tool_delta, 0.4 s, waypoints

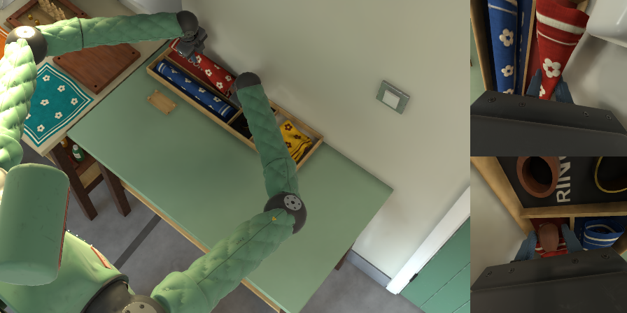R 26 1776 1194, -10 90 43, -61 29 -74, 50. L -131 1721 1324, 13 98 15, 60 -20 77, 25. Base. Camera 1809, 0 88 47, 100 0 0

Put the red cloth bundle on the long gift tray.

R501500501501499500500 L508490553500500502496 B500500500
